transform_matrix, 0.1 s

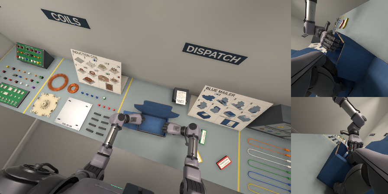R 322 -113 888, -4 37 -93, -5 93 37, 6, tips 14 38 123, 21 58 124, 5 59 124, -12 60 121, -32 66 109. L 359 97 898, 47 -21 -86, 1 97 -23, 0, tips 14 -42 123, 21 -55 126, 5 -54 124, -12 -43 56, -28 -40 51. Base. Camera 214 16 1788, 35 10 -93, 28 -96 0
right matrix: -0.998 -0.047 -0.036 0.322 -0.057 0.927 0.370 -0.113 0.016 0.371 -0.928 0.888; gripper: 0.006; thumb: 0.014 0.038 0.123; index: 0.021 0.058 0.124; middle: 0.005 0.059 0.124; ring: -0.012 0.060 0.121; little: -0.032 0.066 0.109
left matrix: -0.884 0.010 0.468 0.359 -0.097 0.974 -0.205 0.097 -0.458 -0.227 -0.860 0.898; gripper: 0.000; thumb: 0.014 -0.042 0.123; index: 0.021 -0.055 0.126; middle: 0.005 -0.054 0.124; ring: -0.012 -0.043 0.056; little: -0.028 -0.040 0.051
base: 0.000 0.000 0.000

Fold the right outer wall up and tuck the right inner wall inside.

right matrix: -0.999 -0.041 -0.027 0.321 -0.048 0.946 0.321 -0.111 0.012 0.322 -0.947 0.887; gripper: 0.000; thumb: 0.016 0.065 0.110; index: 0.021 0.048 0.120; middle: 0.005 0.057 0.123; ring: -0.012 0.059 0.120; little: -0.032 0.064 0.109
left matrix: -0.884 0.012 0.467 0.359 -0.096 0.974 -0.206 0.097 -0.457 -0.227 -0.860 0.897; thumb: 0.018 -0.071 0.108; index: 0.020 -0.037 0.118; middle: 0.005 -0.039 0.115
